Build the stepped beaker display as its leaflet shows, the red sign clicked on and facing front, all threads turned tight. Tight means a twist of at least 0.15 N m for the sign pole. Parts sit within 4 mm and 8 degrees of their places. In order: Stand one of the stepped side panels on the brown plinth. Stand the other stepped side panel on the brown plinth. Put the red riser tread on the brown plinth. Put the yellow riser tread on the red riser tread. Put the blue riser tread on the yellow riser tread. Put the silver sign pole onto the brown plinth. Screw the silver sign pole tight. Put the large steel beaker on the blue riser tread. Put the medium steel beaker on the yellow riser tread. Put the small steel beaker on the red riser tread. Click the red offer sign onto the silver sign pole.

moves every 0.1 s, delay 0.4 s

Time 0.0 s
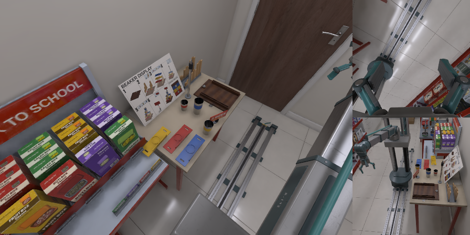C555 R695624390501600505600499494096e679574369

hold
R497504495501501500500
R491511487502502500500
R485520477506505499500
R480526470512508499500
R478529466516511498500
R478529464518513497500
R479529464518514496500
R479529465517514496500
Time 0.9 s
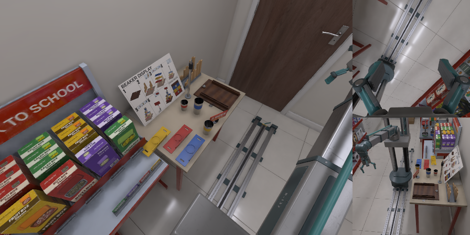C555 R692628385502600509600499490096e676577364

R480529465517514495500
R481528464517514494497
R481528463517513493500
R481528462517513493500
R482528462516513492500
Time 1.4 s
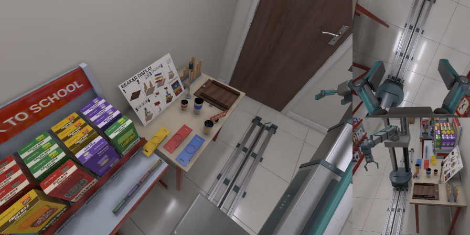C555 R682641370511594533596499471096e661592336

R483528462516514492500
R482527462515513491500
R482527463514513491500
R483524466511510492500
R485521472507507495500
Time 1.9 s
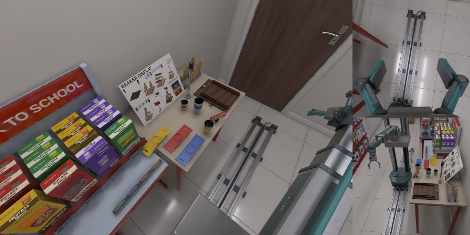C555 R674654353529581552587500452093e642610309

R490514481
R495508490
hold
hold
hold
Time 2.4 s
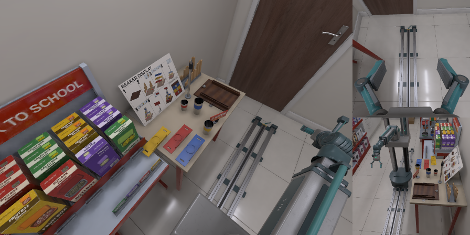C555 R667665339546567559579500438093e623626289

hold
B502500503
B505500507
B510500513
B514500518
B518500523
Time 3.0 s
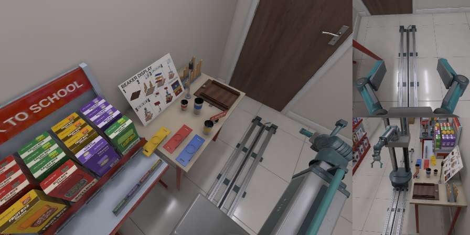C555 R666666337546567559579500438093e621628287

B521500527
B525499532
B530498537
B534497541
B538496545
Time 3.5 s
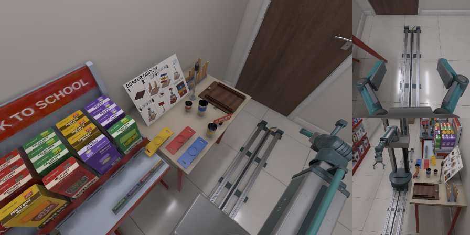C555 R666666337546567559579500438093e621628286

B542494549
B547491553
B551489556
B554486559
B557482562
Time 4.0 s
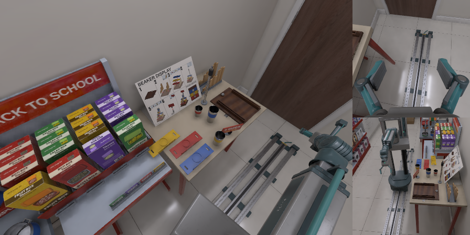C555 R666666337546567559578500438093e621628284

B559479565
B561475568
B563471570
B564466571
B564461572
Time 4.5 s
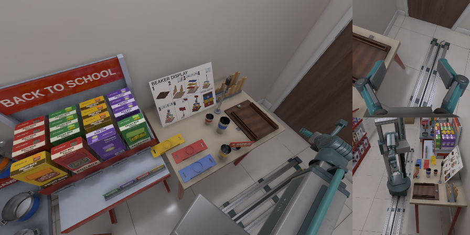C555 R666666337546567559578500438093e620628284

B563458573
B561454573
B558450573
B556447574
B552445574
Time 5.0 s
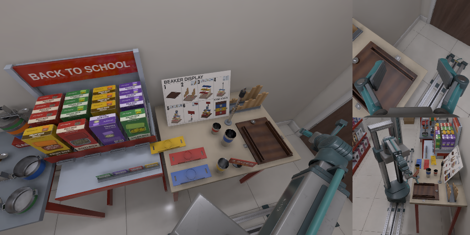C555 R666666337546567558578500438093e619628284

B548444572
B544443571
B539442569
B534443568
B530444565
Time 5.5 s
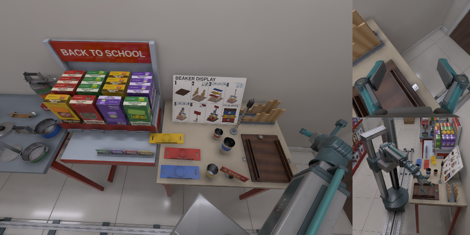C555 R666666337546567558578500438093e619628285

B526446563
B522448560
B518451557
B514455553
B511459550
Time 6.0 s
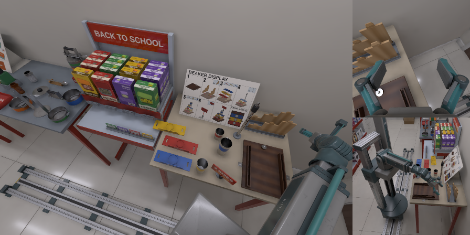C555 R666666337546567558578500438093e620628286

B509462546
B507466542
B505470537
B503474533
B502478528
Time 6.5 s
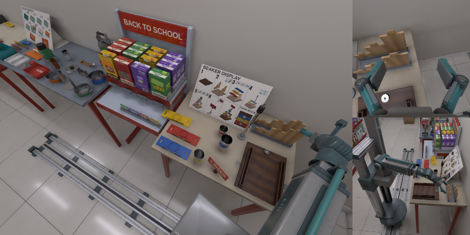C555 R666666337546567559578500438093e621628287

B501482524
B501486519
B501490514
B500494508
hold
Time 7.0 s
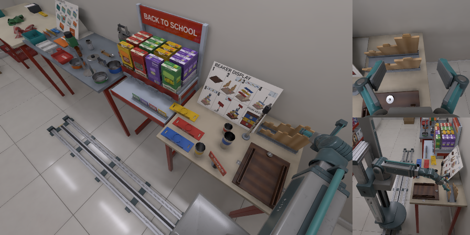C555 R666666337546567559578500438093e621628287

hold
hold
hold
hold
R507493501
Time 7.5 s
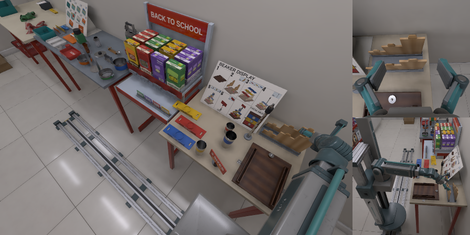C555 R666666337546567559579500438093e621628287

R514490502
R515501502501501499500
R510520502502501498500
R498529501
R490525500
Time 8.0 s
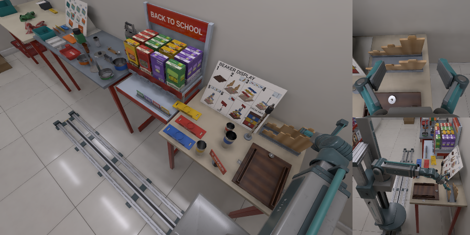C555 R667665337546567559579500438093e622628287

R489514500
hold
hold
hold
hold
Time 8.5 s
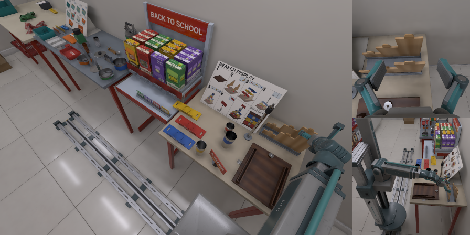C555 R668672338548565560578500437093e623633287

R503509503501500500500
R506519506
R508527509
R508528510
R507525508
R505519506
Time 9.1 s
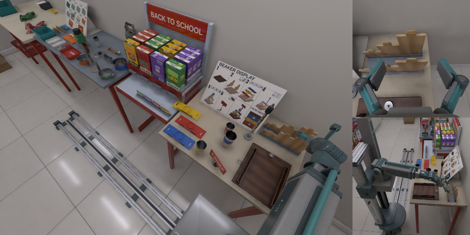C555 R668674339548564560578500437093e622635288

R503510503
R501504501
hold
R500500500500500500460
R500500500500500500460
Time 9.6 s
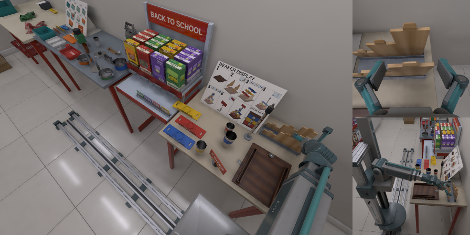C555 R671685342548564560578500437093e625644291

R500500500500500500460
hold
R500500500500500500460
R500500500500500500460
R500500500500500500490
R500500500500500500490
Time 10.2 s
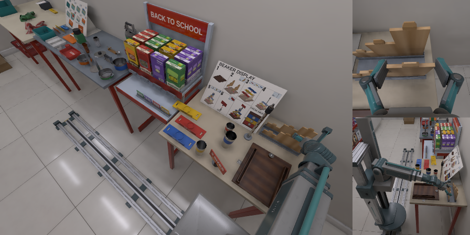C555 R671685342548564560578500437080e626645291

R500500500500500500490
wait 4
R500493500
R500485500
R500477500
R499472500
R494467499500495500500
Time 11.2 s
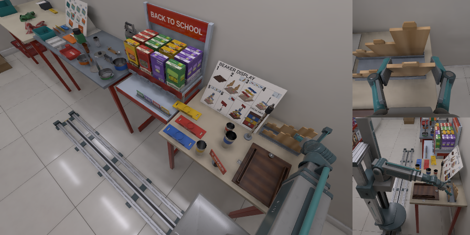C555 R671685342548564560578500437071e626645291

R488463498500489500500
R481467496500482500500
R477475496501479500500
R473483496501477500500
R471487496501476500500
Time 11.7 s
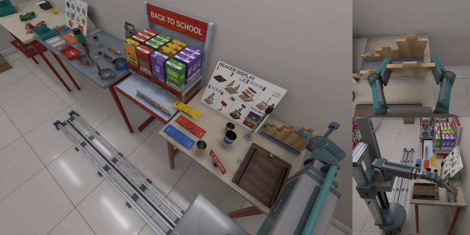C555 R670674342546564561580500440071e625637291

R469491495501476500500
R468495495501476500500
R467497495500476500500
R467499495500476501500
R467501495500476501500
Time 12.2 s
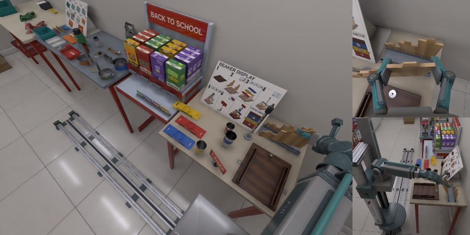C555 R659665340524564573595500468071e626629284

R468502495500477501500
R468504495500477500500
R468505495500476500500
R468506495500476500500
R468507495500476501500
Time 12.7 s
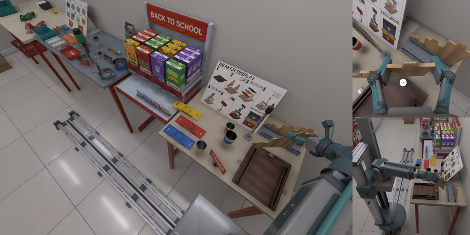C555 R645664338497564577600500504071e626628279

R468508495500476501500
R468509495500476501500
R469509496500476500500
R469509496500477500500
R469510496500477500500
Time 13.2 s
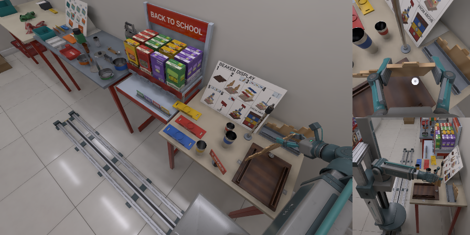C555 R630666336470564571592500539071e627629280

R470512495499479501500
R472513496499483501500
R474512497499489500500
R482508498500494500500
hold
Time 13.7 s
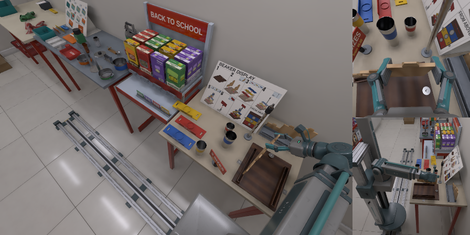C555 R617671334447564556573500569071e628633285

hold
hold
R501505501
R501510501
R501514501
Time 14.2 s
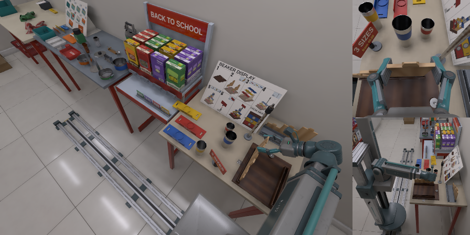C555 R608674333440564548562500578071e624636289

R501514501
R501513500
R501512500
R500512500
R500512500
R500508500
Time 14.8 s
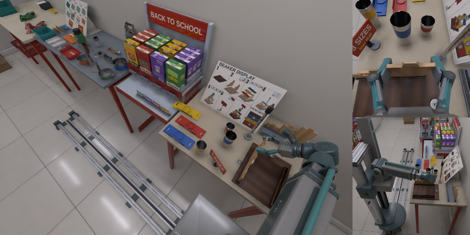C555 R608679333440564548563500578071e624640289

hold
hold
R500501500499500500519
hold
hold
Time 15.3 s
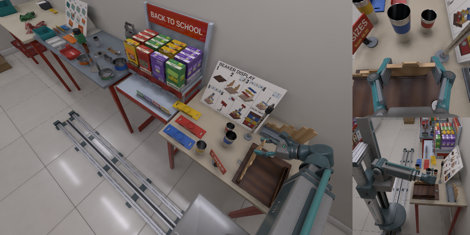C555 R609684333440564548563500578071e625644289

hold
hold
hold
hold
R503493498
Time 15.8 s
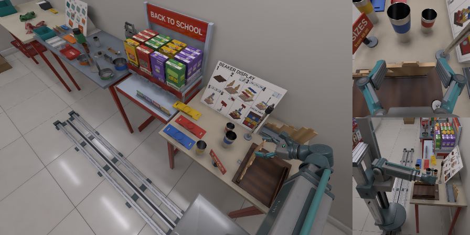C555 R609684333440564548563501578090e625644289

R505486496
R508479494
R508476493
R509474492
R511473492501501500500
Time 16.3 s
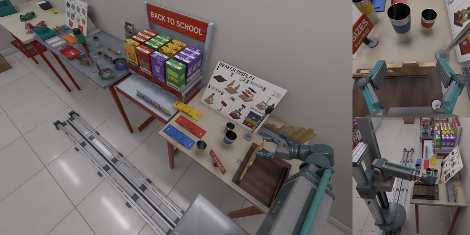C555 R609683333440564548563501578090e625643289

R517471493501506500500
R524470495501511500500
R529474498501517501500
R531481501501521501500
R532489504501523501500
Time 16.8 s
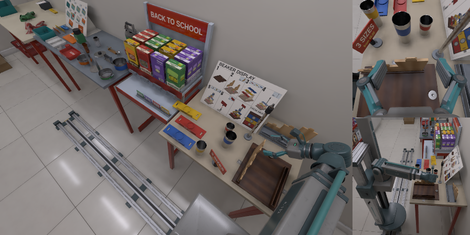C555 R613672329440564548563500577090e628635287

R532493506501523501500
R533496508501524501500
R533498509501524500500
R533501510501524500500
R533502510502524500500
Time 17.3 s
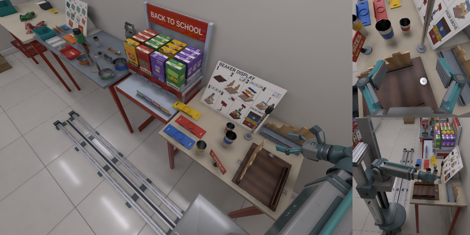C555 R626662329455563564582501557090e631627279

R533503511502524500500
R532504511502524500500
R532505512501523499500
R531507512501523499503
R531507512501524499500
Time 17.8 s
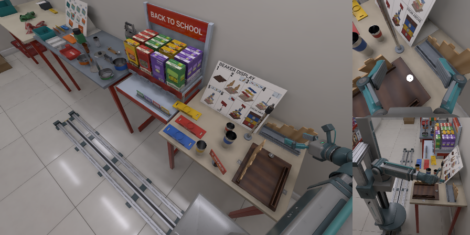C555 R641662333480561577597501524090e631627276

R530508513501524500500
R530508513501524499500
R530509514501524499500
R529509514501524499500
R529510513501524499500
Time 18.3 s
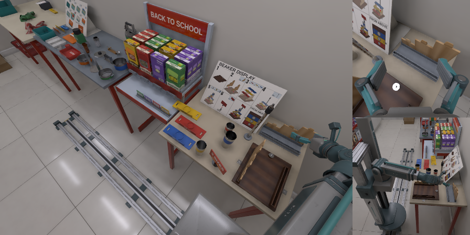C555 R655665339509560580599500489093e630630279

R529511514501523499500
R528511514501521499500
R526511515501517499500
R523511514501511499500
R516508510500506500500
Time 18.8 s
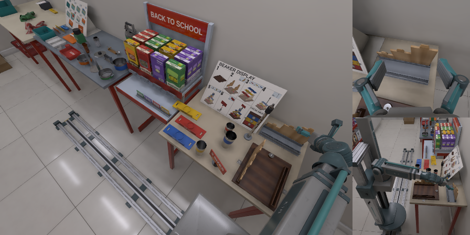C555 R668669345537559572589500454093e628634287

hold
R502501501500501500500
hold
hold
R502509504
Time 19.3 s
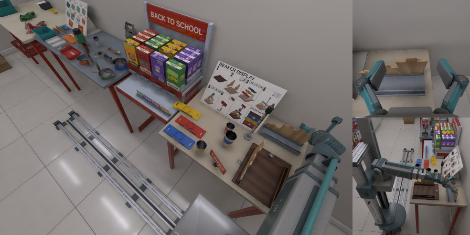C555 R678673350551557564578500438093e630638297

R504518507
R507526510
R508527511
R507523509
R505517507
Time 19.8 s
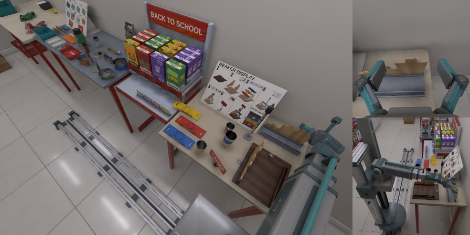C555 R679675351551557564578500437093e631639297

R503510504
hold
hold
R500500500499500500460
R500499500499500500460
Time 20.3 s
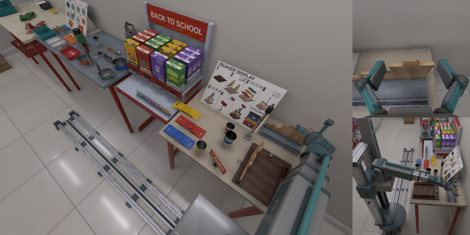C555 R681685355551557564578500437093e634648301

R500500500500500500460
R500500500500500500460
R500500500500500500460
R500500500500500500460
R500500500500500500490
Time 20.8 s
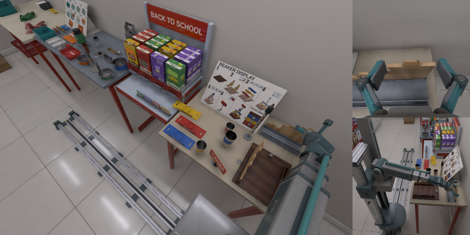C555 R682685355551558564578500437089e635648302

R500500500500500500490
R500500500500500500490
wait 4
R500492500
R500485500
R500477500
R499473498
R493468491
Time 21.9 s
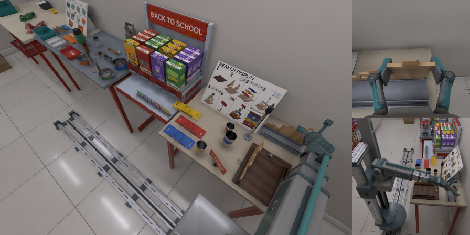C555 R682685355551558564578500437071e635648302

R484467481
R473472472
R467481468
R470488471
R476491478
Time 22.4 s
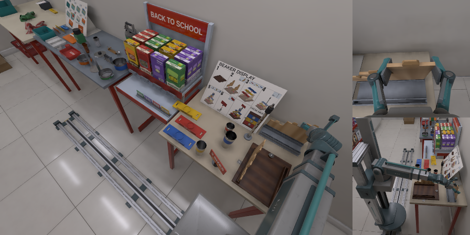C555 R681676354551558564578500437071e634641301

R487494487
R494497495
R499499499
hold
hold
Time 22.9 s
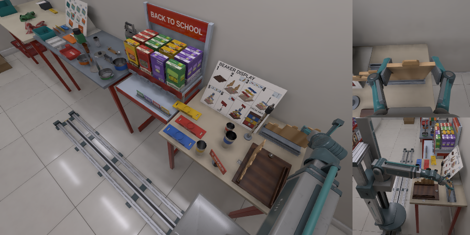C555 R669667342551557564578500437071e622633289

hold
B500496500
B500489500
B500479500
B500470499
B501462499
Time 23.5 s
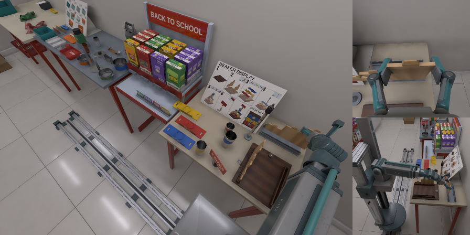C555 R668666341551558564578500437071e620633288

B501456500
B500449500
B501443499
B501438499
B501434499
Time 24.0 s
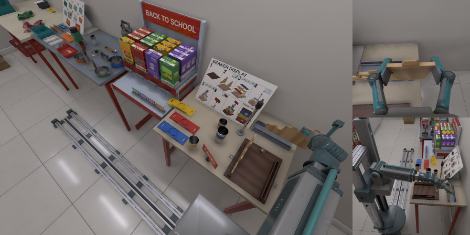C555 R668666341551558564578500437071e618633289

B501431500
B501429500
B501428499
B501428499
B501429499
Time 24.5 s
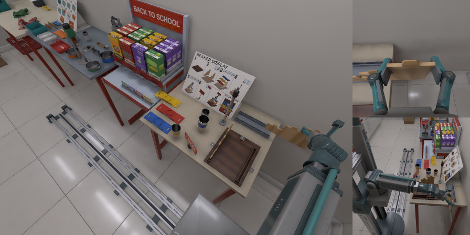C555 R668666341551557564578500437071e618633290

B501431499
B501434499
B502438500
B502444500
B501450499
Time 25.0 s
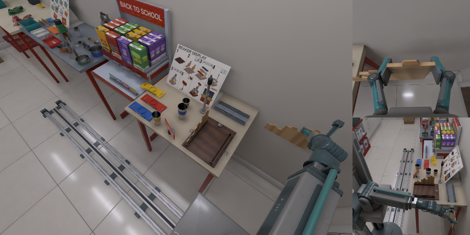C555 R668666341551558564578500437071e617633290

B500456499
B500463500
B501471500
B501480500
B500489500
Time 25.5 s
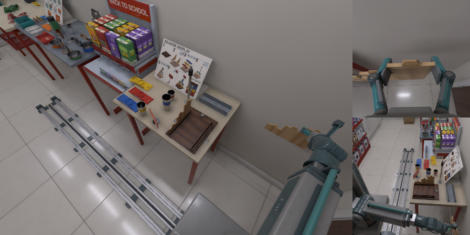C555 R668666341551558564578500437071e618633289

hold
hold
hold
hold
hold
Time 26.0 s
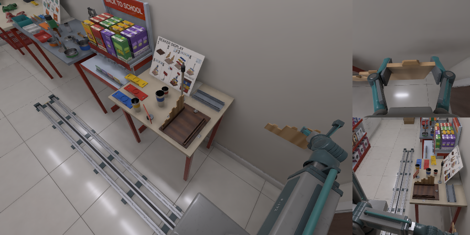C555 R668666341551557564578500437071e620633288

hold
R490499509500499500500
R478498519500497500500
R463497530500491500500
R454497536500485500500
R448498537500480500500
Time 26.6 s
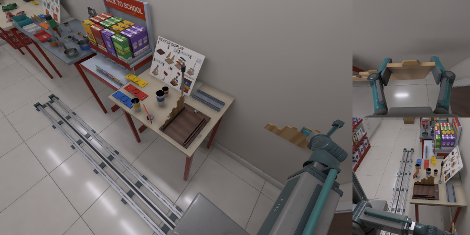C555 R668666341551558564578500437071e620633288

R446499537501477501500
R445500535501476501500
R444500533501475501500
R443501531500475500500
R442501530500475500500
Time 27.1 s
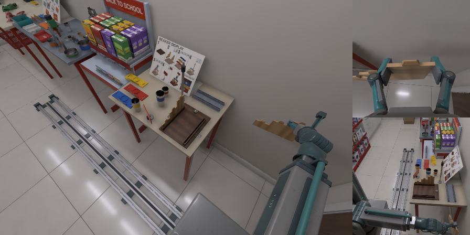C555 R653665353542558570586499449071e612632294

R442502528500475501500
R441502526501475501500
R440503524501475501500
R440503522501475500500
R439503521500475500500
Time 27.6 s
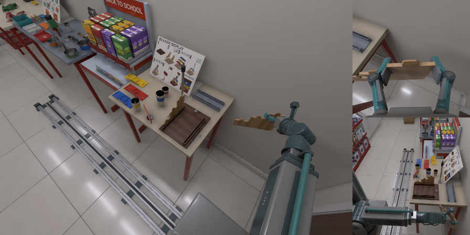C555 R628666368514558580599499483071e606632301

R439504519500475501500
R438504517500475501500
R438505514500475501500
R437505512500475501500
R437506510500475501500
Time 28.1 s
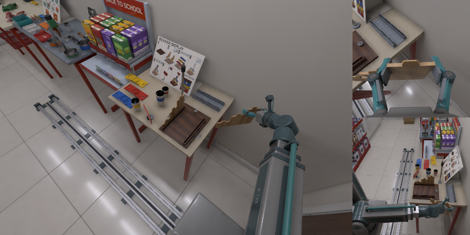C555 R602667378484558580598499520071e599633311

R437507508501475501500
R437508506501476500500
R437509504500478500500
R439509501500481501500
R448508499500487501500
